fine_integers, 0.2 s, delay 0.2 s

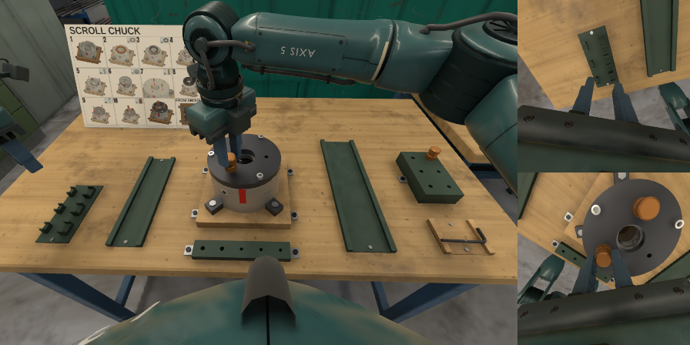R 436 67 1026, 0 -1 -100, 79 -61 0, 24. L 409 444 1027, 1 0 -100, -49 -87 -1, 29. Base. Head 2 47. Camera 109 2 1331, 68 2 -73, 3 -100 0
43630,6749,102620,28167,13796,-36,2384,40885,44363,102705,-30337,7962,-184,2873,0,0,0,280,8201

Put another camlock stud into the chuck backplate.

43638,6706,102571,29066,11802,-48,0,40883,44333,102738,-30335,7963,-185,2873,-2,1,0,290,8201
